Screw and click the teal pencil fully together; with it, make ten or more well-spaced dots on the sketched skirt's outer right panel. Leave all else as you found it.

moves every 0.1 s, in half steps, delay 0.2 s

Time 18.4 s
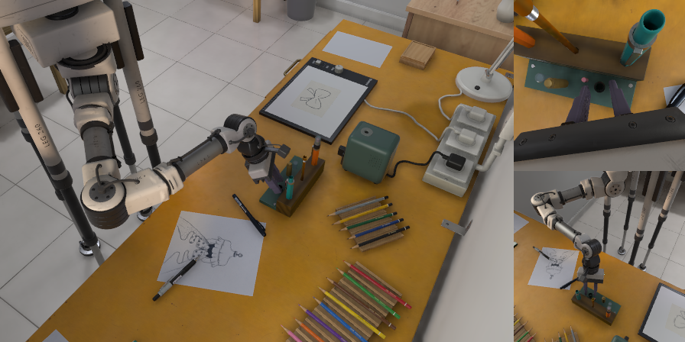C549 R519743438545589494486500401031e423690383

hold
R500500500
R500500500500500500476
hold
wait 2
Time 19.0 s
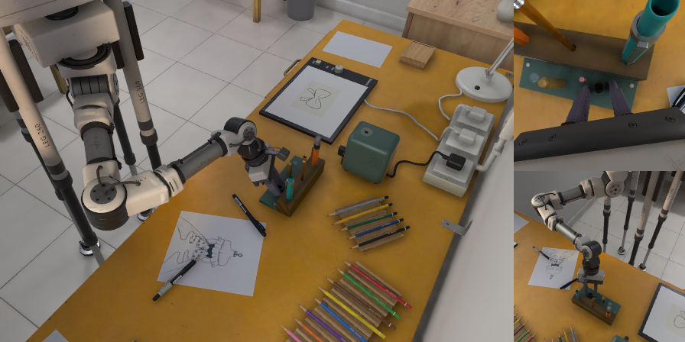C549 R519745438546589494486500401031e423691383

hold
hold
R500492500
R500474500500502500500
R500450500500506500500e506468498
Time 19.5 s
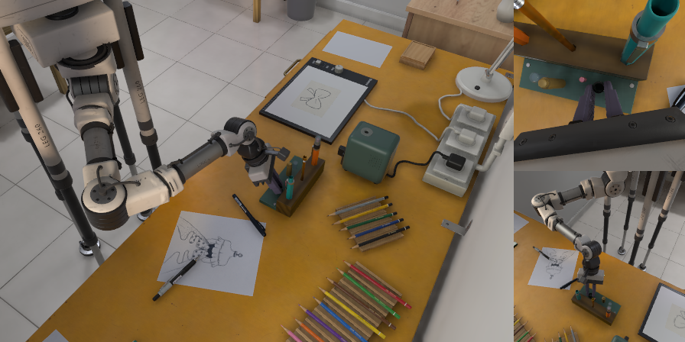C549 R519745438546589494486500401017e423691383

R502426498500510502500e514450500
R504410492500512502500
R508402484500514500500
R511408476500514500500
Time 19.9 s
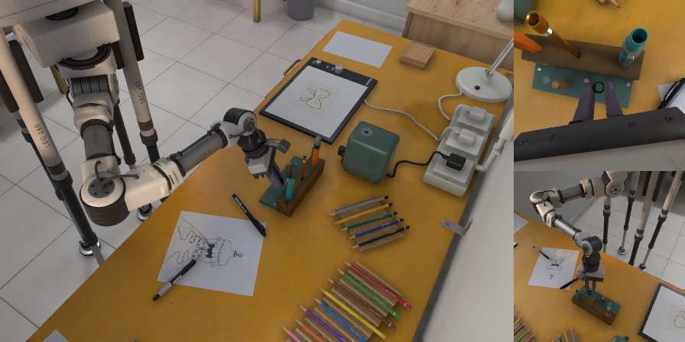C549 R519735438545589492482501402017e425685383

R517420466500512500500
R521444457500510500500
R521470457500508500500
R515492466498506500500
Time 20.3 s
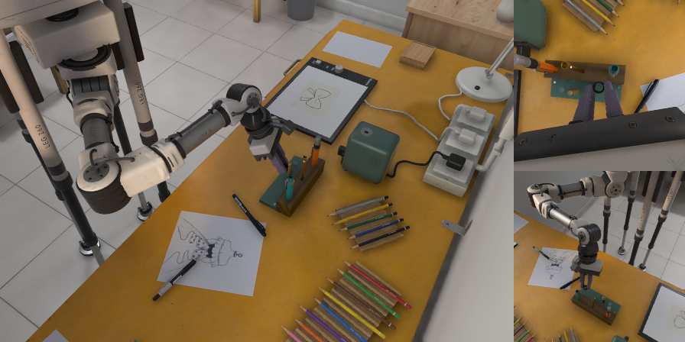C549 R521716433544589488473501404017e426675384

R510510480498504500500
R504516492
hold
hold
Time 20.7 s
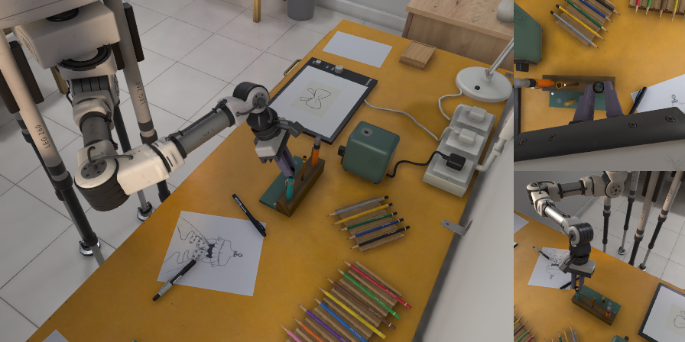C549 R524713426543589486468500405017e426674384

hold
R500502500
hold
R498506500
R498508500
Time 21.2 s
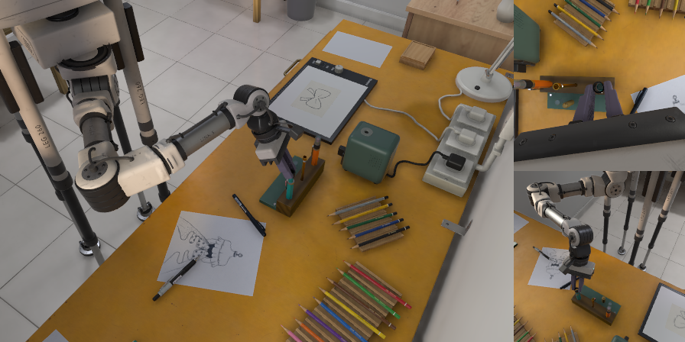C549 R524714426543589485468500405017e426675383

R500512500
R502512500
R500512500
R500512500
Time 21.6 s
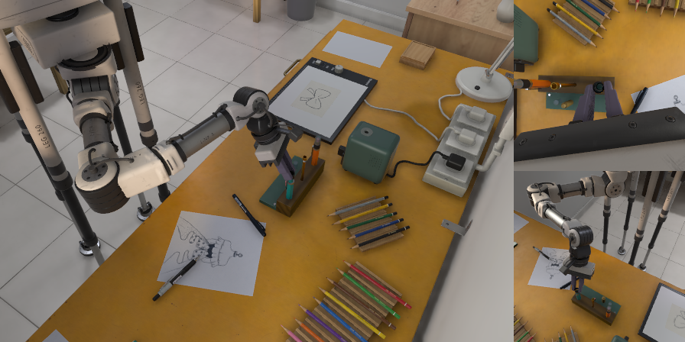C549 R524716426543589485468500405017e426676383

R500512500e500500500
R500512500e500502500
R500512500e500504500
R500514500e500506500
